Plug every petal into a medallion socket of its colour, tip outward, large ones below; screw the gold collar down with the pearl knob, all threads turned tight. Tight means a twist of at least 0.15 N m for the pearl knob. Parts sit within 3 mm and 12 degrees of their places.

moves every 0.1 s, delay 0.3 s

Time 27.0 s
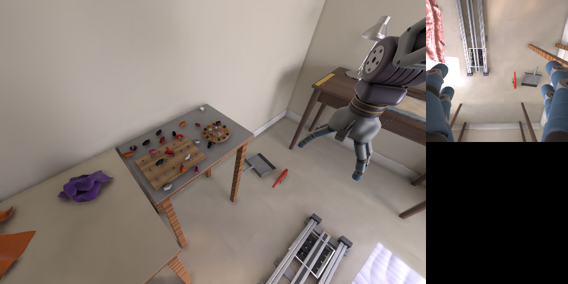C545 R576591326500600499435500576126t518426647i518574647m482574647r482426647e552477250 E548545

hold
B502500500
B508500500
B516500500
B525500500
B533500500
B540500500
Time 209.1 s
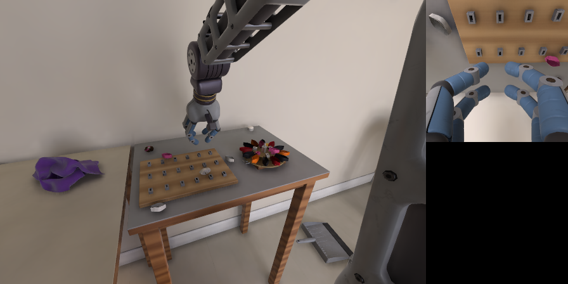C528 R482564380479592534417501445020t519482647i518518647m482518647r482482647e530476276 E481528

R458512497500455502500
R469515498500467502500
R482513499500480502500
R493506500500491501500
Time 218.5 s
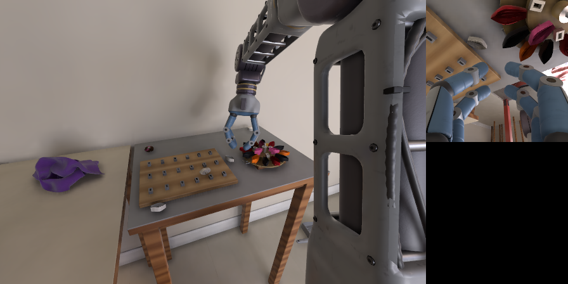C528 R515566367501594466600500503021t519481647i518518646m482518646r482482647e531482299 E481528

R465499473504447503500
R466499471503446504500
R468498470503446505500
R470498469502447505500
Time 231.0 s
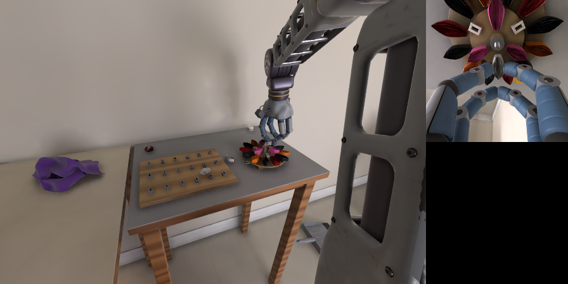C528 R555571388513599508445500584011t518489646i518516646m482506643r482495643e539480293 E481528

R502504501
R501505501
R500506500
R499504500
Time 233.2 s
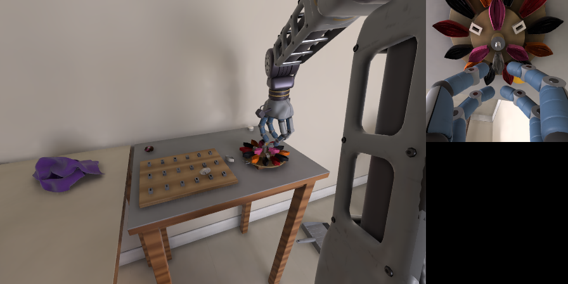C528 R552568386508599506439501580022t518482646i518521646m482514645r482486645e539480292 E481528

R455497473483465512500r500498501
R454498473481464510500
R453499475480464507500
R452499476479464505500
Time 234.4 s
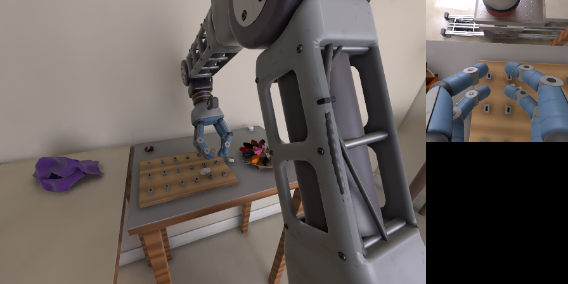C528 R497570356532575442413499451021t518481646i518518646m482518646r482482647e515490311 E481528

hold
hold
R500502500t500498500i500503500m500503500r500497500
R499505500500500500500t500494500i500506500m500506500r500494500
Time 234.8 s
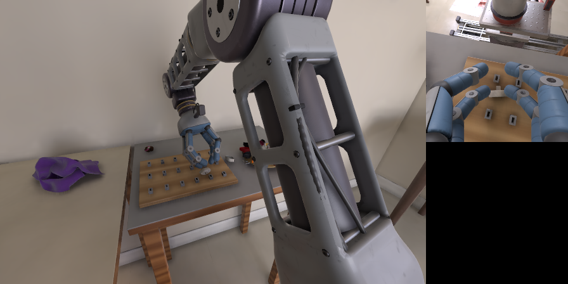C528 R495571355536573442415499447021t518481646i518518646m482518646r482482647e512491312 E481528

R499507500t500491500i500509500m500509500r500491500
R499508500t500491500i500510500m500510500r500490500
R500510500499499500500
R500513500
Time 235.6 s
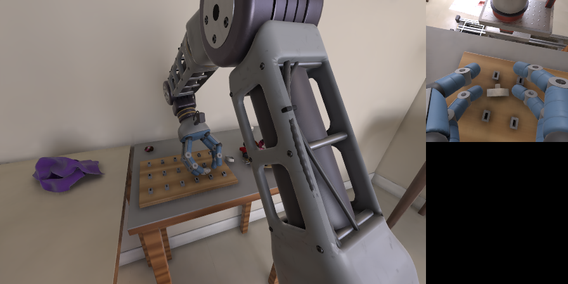C528 R495578355536573442416499446044t518470646i518530646m482530646r482470647e510493314 E481528

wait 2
R500496500500500500500
R500490500
R500483500
R500481500
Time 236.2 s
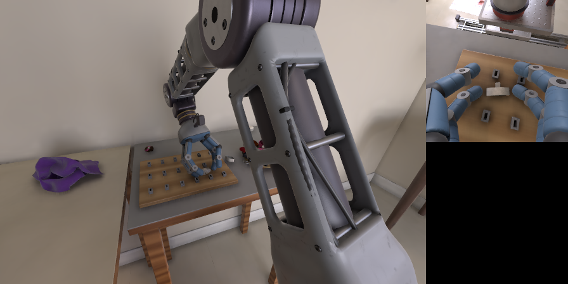C528 R495578355536573442416499446044t518470646i518530646m482530646r482470646e510493314 E481528

R500487500
hold
hold
hold
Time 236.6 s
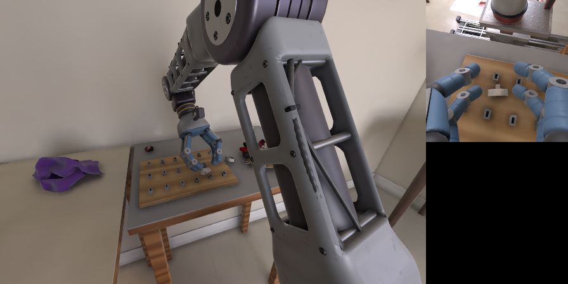C528 R495571355536573442416499446044t518470646i518530646m482530646r482470647e511492312 E481528

R500499499
R500498499
R500499500
R500501500
R500502500500500501500
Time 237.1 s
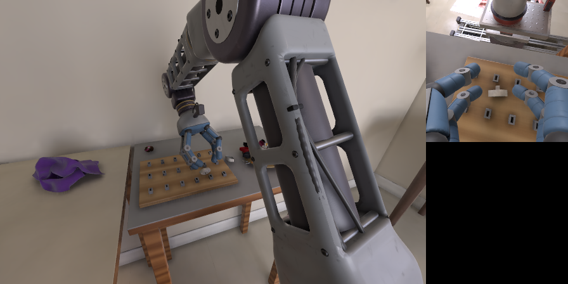C528 R495571355536573442416499446044t518470646i518530646m482530646r482470647e511491312 E481528

hold
hold
hold
R500505500
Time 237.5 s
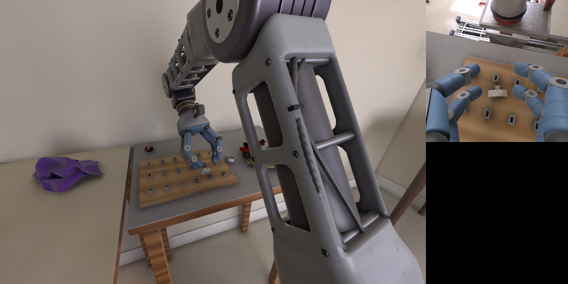C528 R495571355536573442416498446044t518470646i518530646m482530646r482470647e512491312 E481528

R500511500
R500515500
R500514500500499499500
R500511500
R500508501500500500500
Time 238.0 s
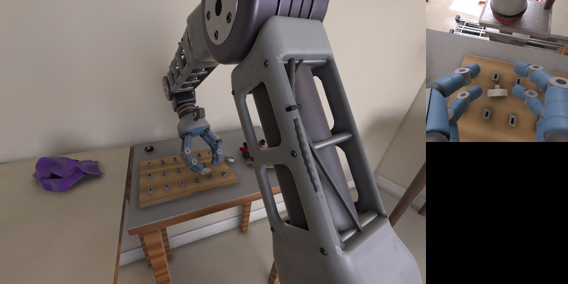C528 R495576355536573442416499446044t518470646i518530646m482530646r482470647e511492313 E481528

R500504500
R500502500
hold
hold
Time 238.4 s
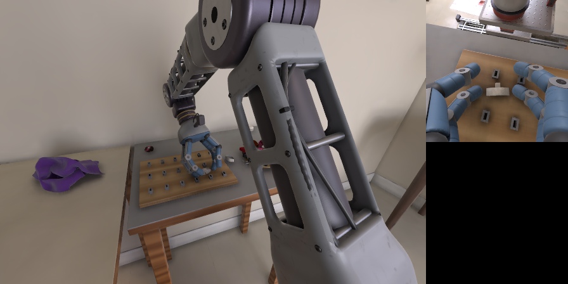C528 R495578355537573442416499446044t518470646i518530646m482530646r482470646e510493315 E481528

Rt500503500i500497500m500497500r500503500
Rt500504500i500495500m500495500r500504500
Rt500504500
Rt500504500i500496500m500495500r500504500
Rt500504500i500496500m500495500r500505500
Rt500504500i500496500m500495500
hold
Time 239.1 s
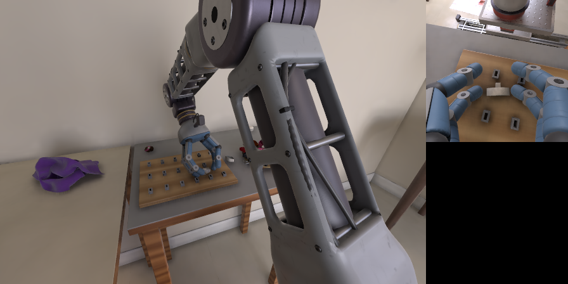C528 R495578355537573442416499446035t518475646i518526646m482526646r482471646e510493315 E481528

R499500500i500498500r500505500
R500493500
R501486501501502501500r500505500
R505485510504511503500t500502500i500497499m500496499r500503499
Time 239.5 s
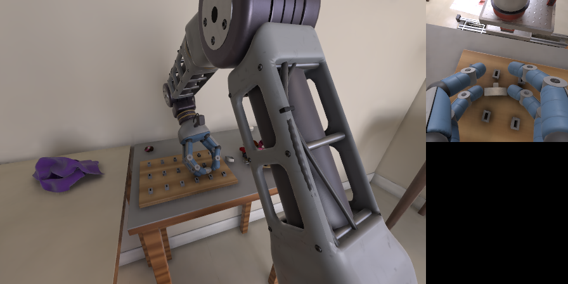C528 R495578355537573442416500446027t518479646i518522646m482522646r482472647e510493315 E481528

R508490520508520505500t500503500i500496499m500494499r500504499
R512496529513530506500t500502499i500496499
R513499534517537505500r500504499
R514500537519540503500t500498501i500503501m500499500r500505500
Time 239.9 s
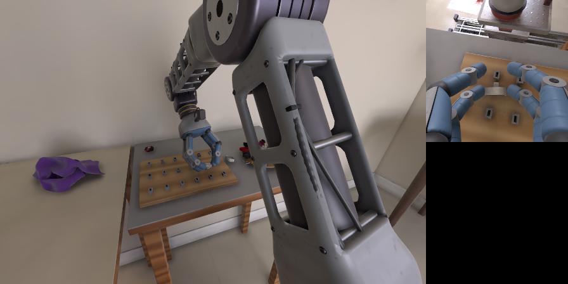C528 R496573358529576442411499455024t518480646i518520646m482522647r482475647e515492314 E481528

R512501538520540501500r500506500
R511501539520541498500t500498501i500503501r500507500
R510502540519541495500r500507499
R509501541518540491500r500507499
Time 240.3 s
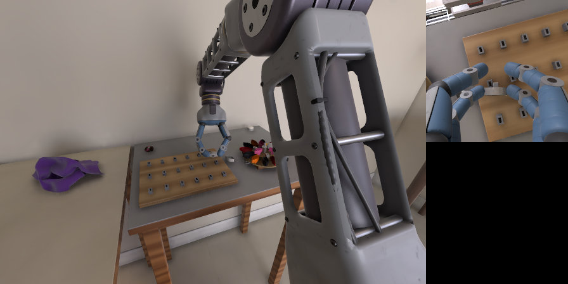C528 R501573375493592461401499515024t518480647i518520646m482522647r482475647e525488312 E481528

R508503541516539489500m500496499
R506510537514535489500r500507498
R504517530510528491500m500495498
R502520518506516494500m500494498
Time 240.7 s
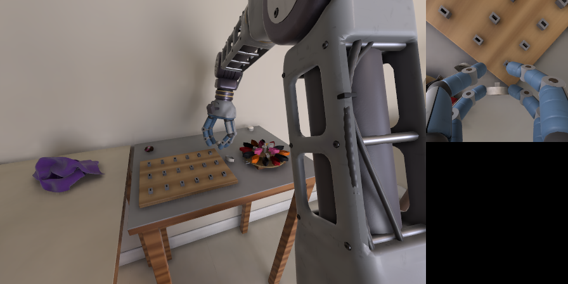C528 R505575393490599491426499568026t518479647i518521646m482524648r482478647e528487310 E481528

R501517508503506497500m500493498
R500512502m500492498
R499507500
R499503499m500491497r500507498
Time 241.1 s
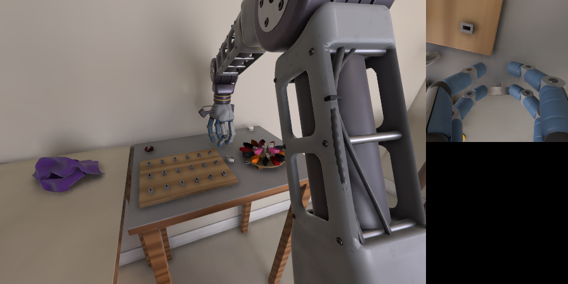C528 R507582402499600502447498585026t518479647i518521646m482525647r482478647e526489313 E481528

R500501499m500490497
hold
Rm500490497
Rt500498500i500502500m500492498r500505498
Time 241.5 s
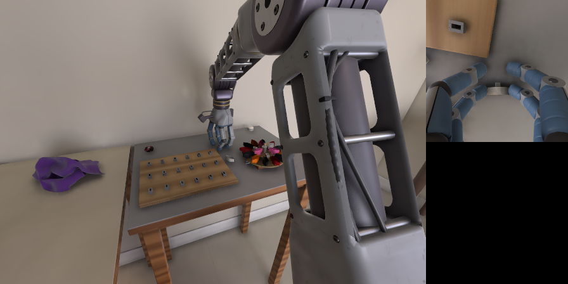C528 R507584402499600502447498585026t518479647i518521646m482524647r482478647e526489314 E481528

Rt500494500i500506500m500495498r500501498
Rt500492500i500508500m500499498r500498498
Rt500494500m500500498r500498498
Rm500502499r500498499
Rm500503500r500498499
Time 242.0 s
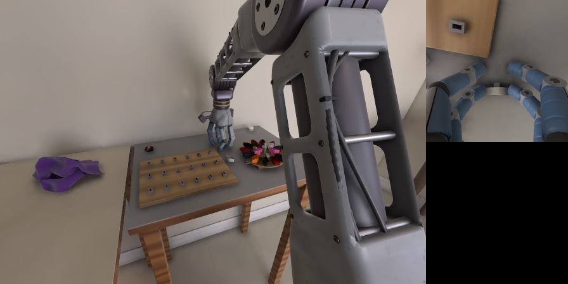C528 R507584402499600502447498585035t518474647i518525646m482523646r482476646e526489314 E481528

R500500500499500501500m500504501r500497500
R501499501496500506500m500504501r500497501
R503498502492500513500m500503501
R505496502487499521500m500502501
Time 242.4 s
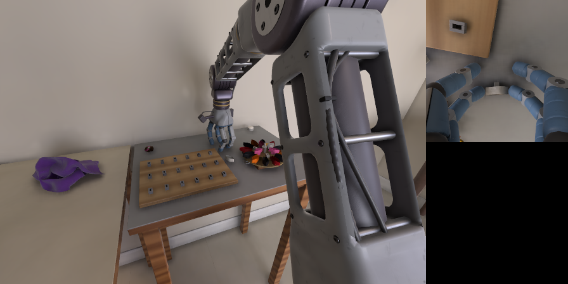C528 R507584402498600501447498585042t518471647i518529646m482526645r482473645e526490314 E481528

R507496503483498527500r500500501
R508498504481498530500
R507500504481498530500
R506500504484498525500
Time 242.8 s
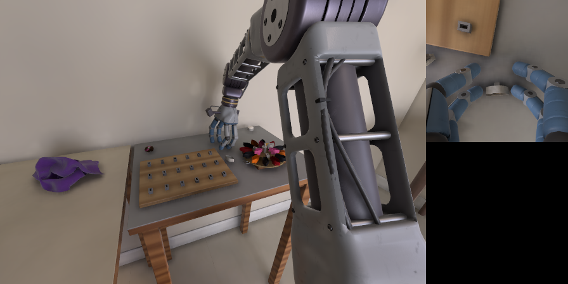C528 R508582403466592482447497585042t518471647i518529646m482529647r482471646e532494322 E481528

R504501503488499519500
R502502501494499510500
R501501500498500504500
hold
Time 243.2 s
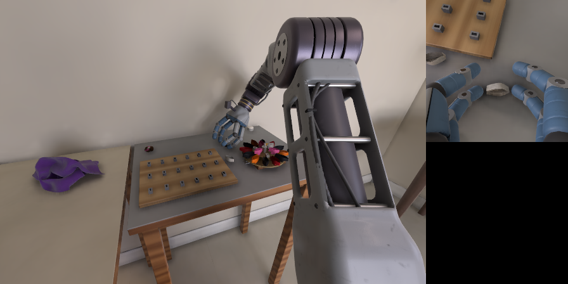C528 R510581404439571464446497584042t518471647i518529646m482529647r482471646e541506336 E481528

Rr500499500
Rt500502500i500499500m500498500r500501500
R499501499t500505500i500495500m500495500r500505500
R499501499500501501500t500505500
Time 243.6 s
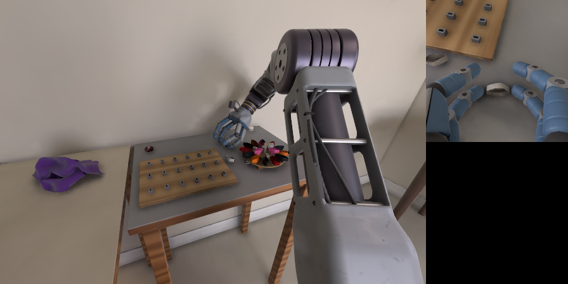C528 R510581404438569464446496584042t518471647i518529646m482529647r482472646e542507337 E481528

R499501499500502501500t500505500i500495500m500495500
R499501500t500504500i500495500m500496500r500505500
R499501500t500503499i500496499m500495499r500504499
Rt500502499i500496499r500505499
Rt500503499i500496499m500494498r500507499
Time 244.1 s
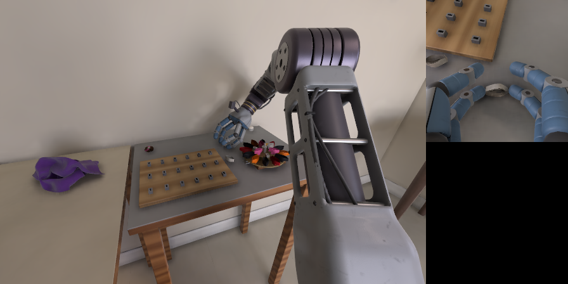C528 R509581403437569464448496585031t518477647i518524646m482524647r482475646e542506337 E481528

R499501500501501500500
R499499500503501496500
R498498499505500491500
R496497498509499485500
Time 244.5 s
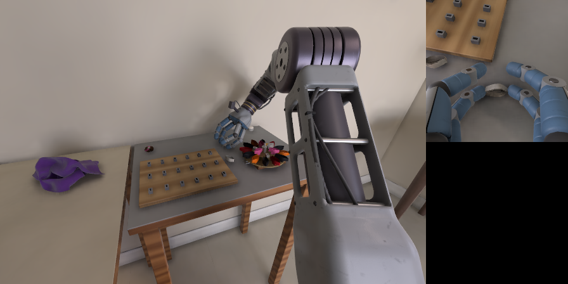C528 R509581403437569465448496585023t518480646i518519645m482523646r482476646e542506336 E481528

R495497498512500480500t500498501i500503501m500498500r500503500
R495498497514500477500
R495500497514500476500r500504499
R495501498514500476500m500497500r500505499
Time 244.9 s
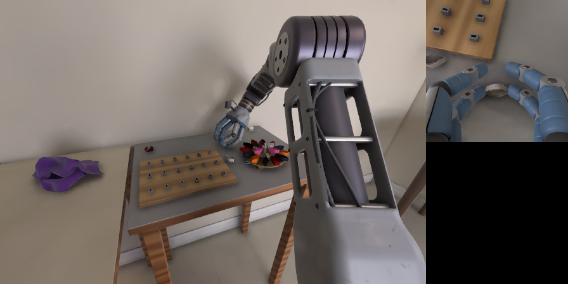C528 R508580403453584474447497585021t518481646i518518645m482523646r482476647e537499329 E481528

R495502498513500476500m500496500r500505499
R496503498512500479500m500495500r500506499
R497503499510500484500
R498504500506500490500m500494499r500506499
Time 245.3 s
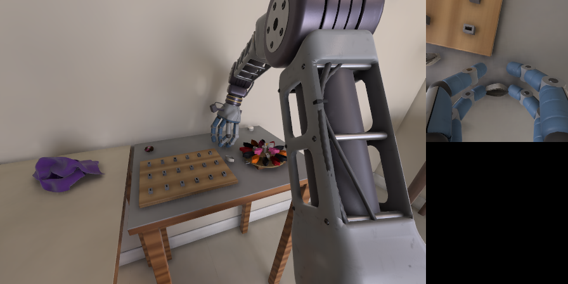C528 R508581402481598490447499585025t518479646i518521646m482524647r482477647e529492318 E481528

R499504500m500493498
R500503500
Rm500493498r500507498
Rm500493498
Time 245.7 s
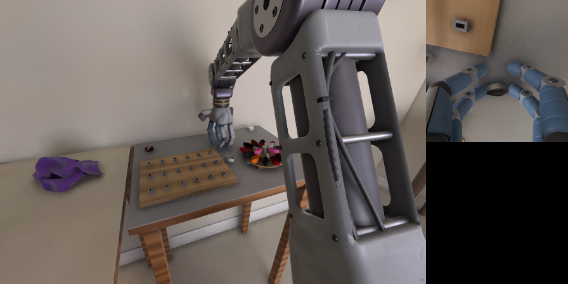C528 R507583402502600501446500584025t518479646i518521646m482523648r482477647e525490314 E481528

hold
Rt500498500i500502500m500494498r500506498
Rt500494500i500506500m500498498r500502498
Rt500491500i500509500m500503498r500498498
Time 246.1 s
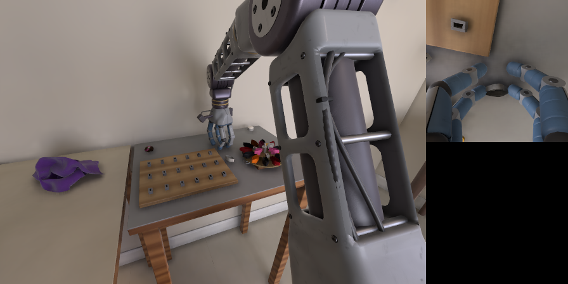C528 R507583402502600501446500584025t518479646i518521646m482523647r482477647e525490314 E481528

Rm500504499r500496499
Rm500505499r500496499
Rm500504500r500496500
R500498500m500503501r500496501
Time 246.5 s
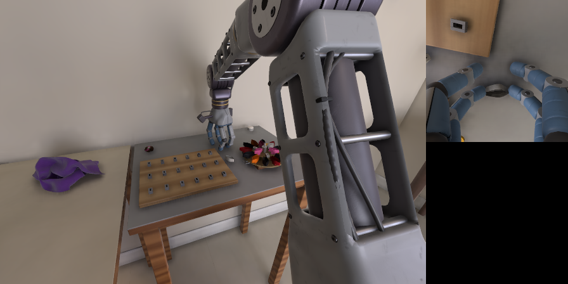C528 R507584402502600501446500584041t518471647i518528646m482525645r482475645e525490314 E481528

R500489500
R500479500500498500500
R501477502501488499500
R501481505501476498500
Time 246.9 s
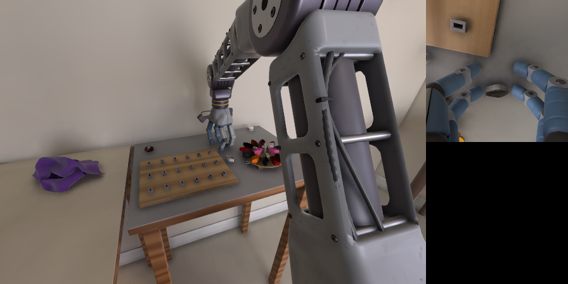C528 R507580402502600501446500584044t518470647i518530646m482530646r482470646e525490314 E481528

R502489508502462498500
R502496509503452497500
R502499508504447498500
R501500507505446499500
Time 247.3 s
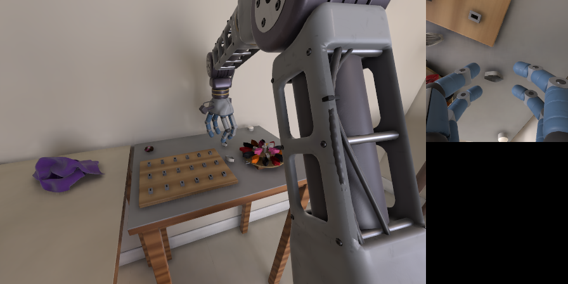C528 R508574404503600504421500562044t518470647i518530646m482530646r482470646e526489312 E481528

R502499506505446499500
R502500505504448500500
R502502503503459500500
R502503502502473500500
